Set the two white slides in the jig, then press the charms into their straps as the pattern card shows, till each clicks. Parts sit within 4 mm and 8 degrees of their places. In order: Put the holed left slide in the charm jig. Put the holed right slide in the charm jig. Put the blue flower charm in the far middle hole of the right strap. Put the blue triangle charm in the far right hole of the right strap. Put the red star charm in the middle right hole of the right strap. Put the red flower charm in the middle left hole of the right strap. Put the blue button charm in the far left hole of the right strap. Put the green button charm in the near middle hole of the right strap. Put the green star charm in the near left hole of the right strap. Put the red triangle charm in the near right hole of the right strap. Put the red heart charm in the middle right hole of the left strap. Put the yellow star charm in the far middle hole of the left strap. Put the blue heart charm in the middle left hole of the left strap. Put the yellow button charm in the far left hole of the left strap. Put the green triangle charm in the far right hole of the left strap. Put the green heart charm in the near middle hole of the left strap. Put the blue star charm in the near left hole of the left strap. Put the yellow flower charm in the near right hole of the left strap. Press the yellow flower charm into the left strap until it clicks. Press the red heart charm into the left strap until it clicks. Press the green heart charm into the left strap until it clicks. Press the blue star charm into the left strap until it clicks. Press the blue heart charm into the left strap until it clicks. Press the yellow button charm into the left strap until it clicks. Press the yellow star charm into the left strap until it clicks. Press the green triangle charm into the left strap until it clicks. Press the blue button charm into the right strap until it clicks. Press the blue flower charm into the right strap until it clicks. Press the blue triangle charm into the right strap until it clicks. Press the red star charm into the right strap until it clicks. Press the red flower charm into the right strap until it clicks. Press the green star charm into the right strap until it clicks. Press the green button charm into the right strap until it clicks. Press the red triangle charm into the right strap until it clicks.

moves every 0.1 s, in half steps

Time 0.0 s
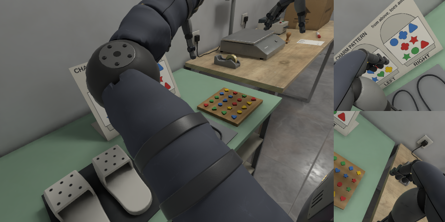C535 R602542426500600500433500574096t515488623i521606624m504606625r487607622l472604602e678528366 L506543391500600500567500426096t515512623i521394624m504394625r487393622l472396602e485523306

hold
Rm500498500
Ri498500500m500481499r500489501l500498501
Ri496500500m500456485r500458494l502476507
Ri495500500m502444462r502436467l506446496
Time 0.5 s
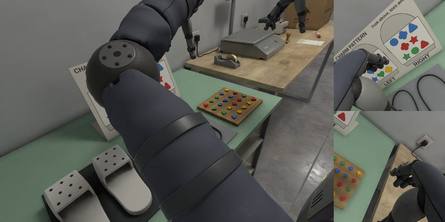C535 R602542426500600500433500574087t515488623i518605624m504574619r487580621l473591608e678528366 L506543391500600500567500426096t515512623i521394624m504394625r487393622l472396602e485523306

Rm502457456r503447447l507438468
Ri498500500m502480467r502475452l504460454
Rm501495486
Rm500498493l501500485
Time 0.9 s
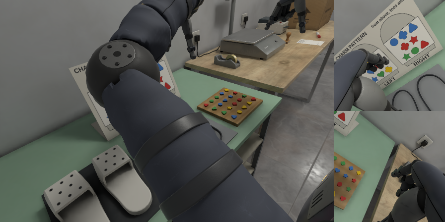C535 R602542426500600500433500574071t515488623i516605624m506543579r490540569l478539566e678528366 L506543391500600500567500426096t515512623i521394624m504394625r487393622l472396602e485523306

Rm500500495r500500498l501500497
R500504500l501500498
R498518504499502499500
R497540511496504498500r500500499l500500498e501530518
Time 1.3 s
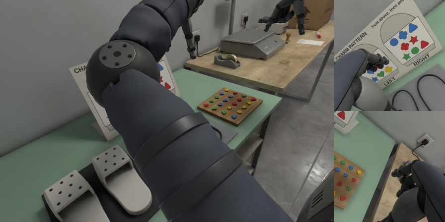C535 R602545426501600499434501575072t515488623i516605624m506543574r490540567l479539562e678529367 L506543391500600500567500426096t515512623i521394624m504394625r487393622l472396602e485523306

R493566515496504498500l500500498e501558533
R484588518496504498500e496572540
R471600516497504497500e488582545
R456604509497502497500e478586549
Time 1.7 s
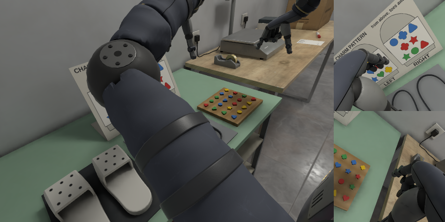C535 R598564430502600496436504577072t515488623i516605624m506543574r490540566l478539560e677544375 L506543391500600500567500426096t515512623i521394624m504394625r487393622l472396602e485523306

R442600500e471590550
R434590492503500500500e461588546
R428574486506498500500e460582542
R434558483506496503500e458568532
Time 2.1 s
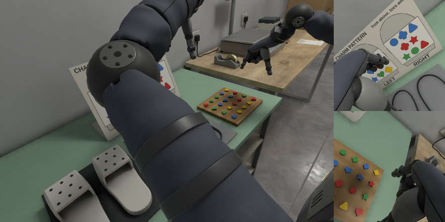C535 R583583428502600498435503576072t515488623i516605624m506543574r490540566l478539560e669563385 L506543391500600500567500426096t515512623i521394624m504394625r487393622l472396602e485523306

R445538483504496504500e464550523
R462524486503498503500
R480510491
hold
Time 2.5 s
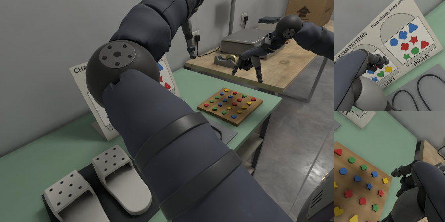C535 R576587426500600500434500575072t515488623i516605624m506543574r490540566l478539560e664571388 L506543391500600500567500426096t515512623i521394624m504394625r487393622l472396602e485523306

hold
hold
hold
Rt500508501i499492501 L486510488
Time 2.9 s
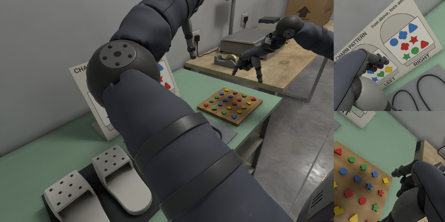C535 R577587426500600500434500575071t515488623i516605624m506543574r490540566l478539560e664571388 L506543391500600500567500426096t515512623i521394624m504394625r487393622l472396602e485523306

Rt500512501i499489501 L472522474
Rt500512501i500488501 L456536459
Rt500510498i500487492 L442544451500502500500
Rt500511492i500487487 L432552443
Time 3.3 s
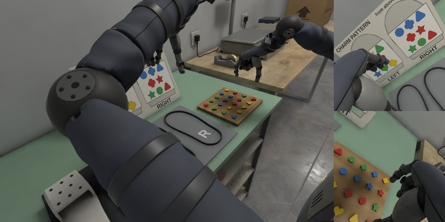C535 R577587426500600500434500575047t515503624i515587622m506543574r490540566l478539560e664571388 L495552382500600500567500425096t515512623i521394624m504394625r487393622l472396602e474528299

Rt500513484i501487483 L431556439e432536432
Rt500511485i501490489 L431558436e437536425
Rt501511489i502490495 L431558436499502499500e444540424
Rt501509497i500497500 L429558438
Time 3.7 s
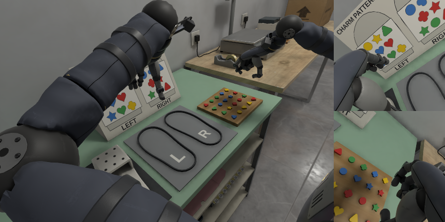C535 R577587426500600500434500575025t516518607i517573608m506543574r490540566l478539560e664570388 L480564369500600500566500425096t515512623i521394624m504394625r487393622l472396602e460537284

Rt501509497i501494497m500500499r500501499l501500498 L428556439
Rt500502499i500496499m500500501r500501500l501500499 L428556439
Rt500501499 L429556438500502500500
Ri500499501m500500501r500500501 L429556438e476534412
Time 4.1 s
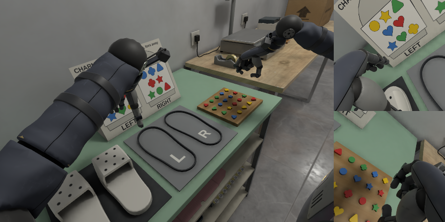C535 R577587426500600500434500575018t516523606i517569607m506543575r490541566l479539559e664571388 L464577356500600500565500424096t515512623i521394624m504394625r487393622l472396602e451547266

Rt501502500 L431556439
Rt501510497i502490496m500500498r500500499l500500499 L436552442
Rt500502500i500500501m500500499r500499500l500500501 L443546449500502500500
Rt500506498i501494498m500500499r500500499l500500499 L457534464
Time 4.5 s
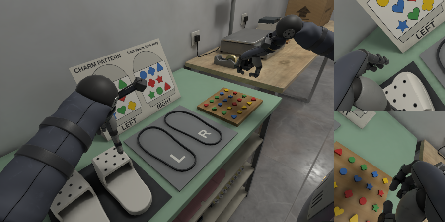C535 R576587426500600500434500575011t517528605i518565606m506543573r490540566l479539559e664571388 L451587344501600500565500424096t515512623i521394624m504394625r487393622l472396602e448554249

Rt500496501i499505502m500500501r500500501l500500501 L471524475
Rt500497501 L488512487
hold
L500498500
hold
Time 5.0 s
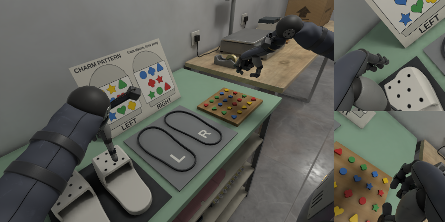C535 R577587426500600500434500575015t517525606i517568607m506543574r490540566l479539560e664571388 L448590342500600500564500424096t515512623i521394624m504394625r487393622l472396602e448556245

hold
hold
L501520499
L503540497
L503550497
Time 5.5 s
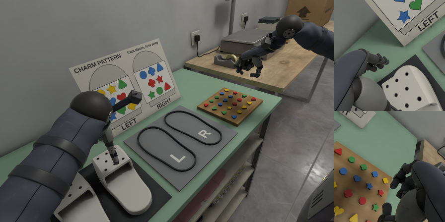C535 R577587426500600500434500575016t517525606i517569607m506543574r490540566l479539560e664571388 L449594342500600500564500424096t515512623i521394624m504394625r487393622l472396602e448558244

L501550499
L501542499
L500528500
L500514500
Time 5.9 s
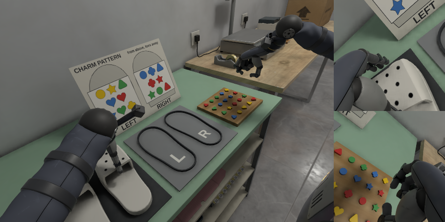C535 R576587426500600500434500575016t517525606i517569607m506543574r490540566l479539560e664571388 L449602342500600500564500424096t515512623i521394624m504394625r487393622l472396602e448561243

hold
hold
hold
Lt500496501i500505501m500505500r500505500l500503502
L500500500
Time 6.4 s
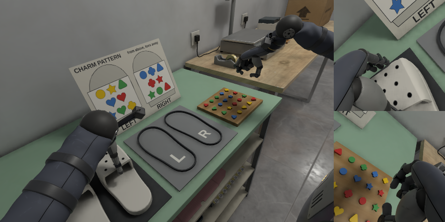C535 R577587426500600500434500575016t517525606i517569607m506543574r490540566l479539560e664571388 L449603342500600500565500424096t515510624i521397625m504396625r488396622l472397603e448562243

Li500506501m500505500r500505500l500503502
Lt500493500i500506500m500505500r500505500l500504502
Lt500494500m500505500r500505500
Lt500494500i500504500m500505500r500505500l500503502
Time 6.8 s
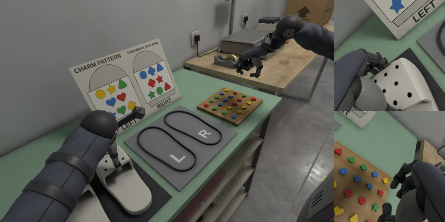C535 R577587426500600500434500575016t517525606i517569607m506543574r490540566l479539560e664571388 L449603342500600500565500424085t515503624i521405625m504402625r488402622l472402605e448562243

Lt499500500i500505500m500505500r500505500
Lt500501500i500505500m500505500r500505500l500502501
Li501500500m500505500r500505500l501505502
Li500498500m500505500r500505500l500505502
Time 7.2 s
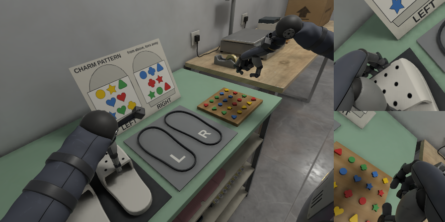C535 R576587426500600500434500575016t517525606i517569607m506543574r490540566l479539560e664571388 L449603342500600500565500424083t515505624i521407625m504407625r488408621l473406608e448562243

Lt500497501i500501500m499500500r500506500l500506502
Lt500487502i499507501m500502500r500501500
Lt500475502i500513501m500504500r500502500
Lt501469500i500515500m500507499r500504500
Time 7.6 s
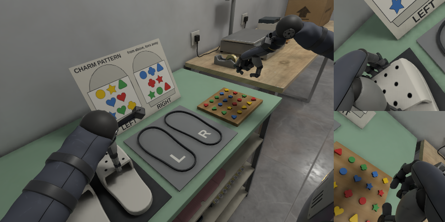C535 R577587426500600500434500575016t517525606i517569607m506543574r490540566l479539560e664571388 L449603342500600500564500424079t515502625i521408626m504408625r487408621l473414610e448562243

L500494500t501471500m500508500e500490503
L500486500
L507476507500500503500t500473500
L521472519501498504500
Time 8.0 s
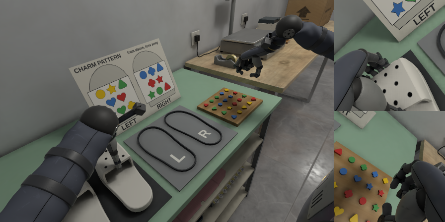C535 R576587426500600500434500575016t517525606i517569607m506543574r490540566l479539560e664570388 L450600343499600500565501424078t516501625i521408625m504408625r487408621l473414610e448560244

L536472535503498503500r501506500
L550476549504498504500
L560478559506498506500
L565480562506498506500e507486577
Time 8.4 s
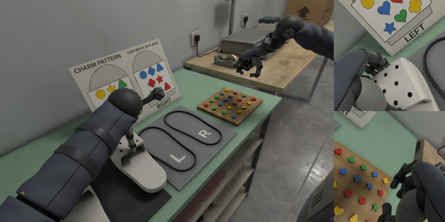C535 R576587426500600500434500575016t517525606i517569607m506543574r490540566l479539560e664570388 L461595354496600504566506425078t516502625i521408625m504408625r488408621l473414610e449558256

L567484564507496504500e512486582
L567486564507496504500e518488585
L562488559507498507500e521492580
R500500500 L555492552507498507500e521494568
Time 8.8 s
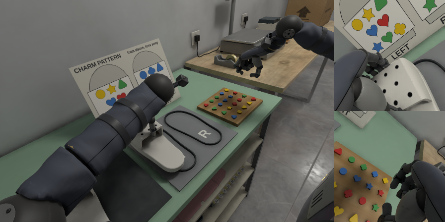C535 R577587426500600500434500575016t517525606i517569607m506543574r490540566l479539560e664570388 L475592367491599509567512427078t516502625i521408625m504408625r488408621l473414610e452556273

L543496542507498504500e520498556
Re500500500 L531500529t498473500e515498536
L517502514501498501500
L506500506
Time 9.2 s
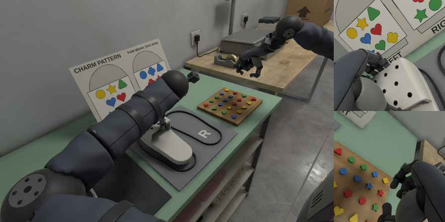C535 R576587426500600500434500575016t517525606i517569607m506543574r490540566l479539560e664571388 L480592372489599511568515428078t515502625i521408625m504408625r488408621l473414610e456555282

hold
hold
hold
L502512496500502500500
L503522494
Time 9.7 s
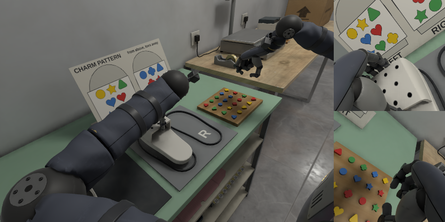C535 R576587426500600500434500575016t517525606i517569607m506543574r490540566l479539560e664570388 L481593372489599511568516428078t515502625i521408625m504408625r488408621l473414610e456556282

L503522494499502499500
L506516494497502497500
L506514494496500496500
L504512496494500494500
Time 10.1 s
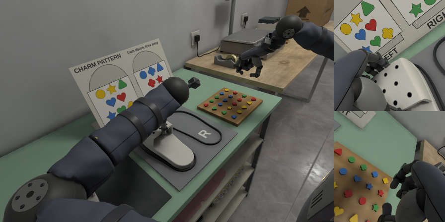C535 R576587426500600500434500575016t517525606i517569607m506543574r490540566l479539560e664570388 L481597371491599510567513427078t515501625i521408625m504408626r488408621l473414610e456558282

L500514500492500491500
L497516503492500491500
L497516503492500491500
L497516503493500493500
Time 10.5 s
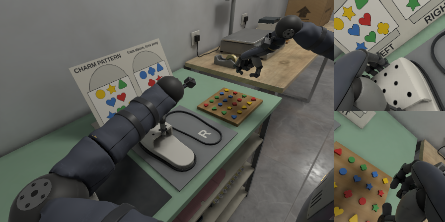C535 R576587427500600500434500575016t517525606i517569607m506543574r490540566l479539560e664570388 L481600372497600504568505427078t515501625i521408625m504407626r488408621l473413610e456559283

L497516503494500494500
L497514503493500496500
L499508501
hold
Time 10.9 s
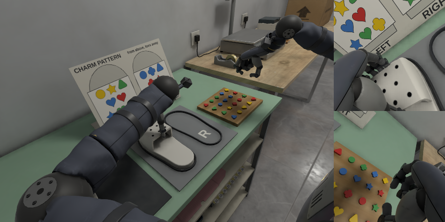C535 R577587426500600500434500575016t517525606i517569607m506543574r490540566l479539560e664570388 L480602373500600500568500427078t515501625i521408625m504407626r488408621l473413610e457560284

hold
R499502501500496500500 Lt499481501i500512501m500507500r500505500l500498499
R496506504500488500500 L500500497t500494501i500504501m500502500r500502500l500499500
R494508506501480501500 Lt500501500i500499500m500499500r500499500
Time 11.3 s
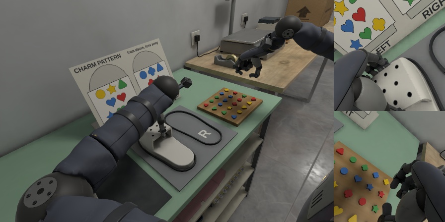C535 R576588427500600500430500571016t517525606i517569607m506543574r490540566l479539560e664571388 L480602373500600500568500427080t516502625i521407626m504407626r488407621l473414610e457560284

R493510504501472501500 L500498497t500502500i500498500m500498500r500498500l499497499
R493510507500470500500 L500484497t499503500i500497500m500497500r500496500l500496499
R491512508500470500500 L499470496t499504500i500496500m500496500r500496500l500496499
R488514511500468500500 L483464483t500507499i500488498m500487500r500490500l500487495
